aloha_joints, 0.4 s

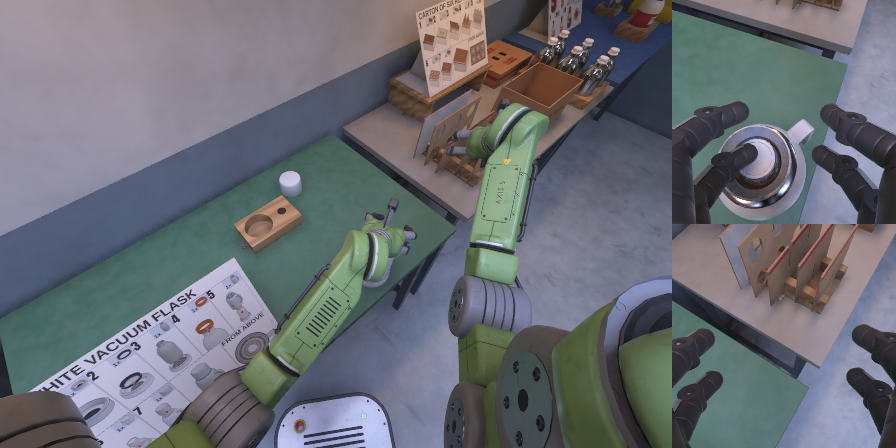R joints 24 -4 69 56 152 93 -118, 638 -444 329, 62 -27 -73, -40 -92 0, 100, tips 19 -58 146, 18 58 147, -18 58 146, -18 -58 146. L joints -48 -21 65 64 150 72 -97, 490 -200 234, 60 -44 -67, -59 -81 0, 51, tips 18 34 147, 18 -34 147, -18 -29 148, -18 31 148. Torso joints 831. Base. Camera 105 -12 846, 57 -8 -82, -14 -99 0
[-0.840, -0.365, 1.138, 1.109, 2.614, 1.248, -1.688, 0.41, 0.018, 0.034, 0.147, 0.018, -0.034, 0.147, -0.018, -0.029, 0.148, -0.018, 0.031, 0.148, 0.415, -0.073, 1.208, 0.969, 2.659, 1.617, -2.058, 0.79, 0.019, -0.058, 0.146, 0.018, 0.058, 0.147, -0.018, 0.058, 0.146, -0.018, -0.058, 0.146, 0.831, 0.000, 0.000, 0.000]

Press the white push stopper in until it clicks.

[-0.853, -0.350, 1.106, 1.093, 2.614, 1.212, -1.655, 0.36, 0.018, 0.031, 0.147, 0.018, -0.031, 0.147, -0.018, -0.032, 0.146, -0.018, 0.032, 0.147, 0.414, -0.068, 1.204, 0.965, 2.660, 1.615, -2.057, 0.79, 0.019, -0.058, 0.146, 0.018, 0.057, 0.146, -0.018, 0.058, 0.146, -0.018, -0.058, 0.146, 0.831, 0.000, 0.000, 0.000]
